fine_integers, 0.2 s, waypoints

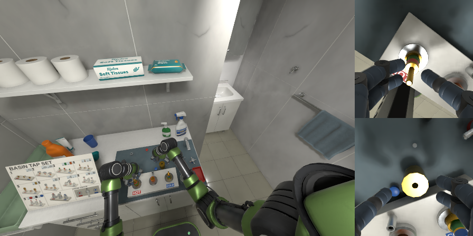R 520 20 995, 0 -2 -100, -31 -95 2, 58, tips 0 -38 146, 12 37 147, -12 37 147. L 423 186 1029, -1 7 -100, 50 -86 -6, 21, tips 0 18 144, 12 -20 146, -12 -21 147. Base. Camera 114 -15 1792, 71 -14 -69, -19 -98 0
51981,1966,99457,30811,-4851,123,5754,0,-3792,14564,1152,3674,14667,-1151,3671,14652,42313,18645,102931,-29702,-7969,-157,2149,0,1810,14385,1151,-1963,14618,-1151,-2135,14658,0,0,0

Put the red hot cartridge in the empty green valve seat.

52016,1887,99482,30767,-4895,106,5855,0,-3784,14569,1152,3793,14647,-1151,3804,14647,43736,20440,106520,-29784,-7988,6,5906,0,3810,14485,1151,-3663,14619,-1151,-3735,14658,-36,26,0
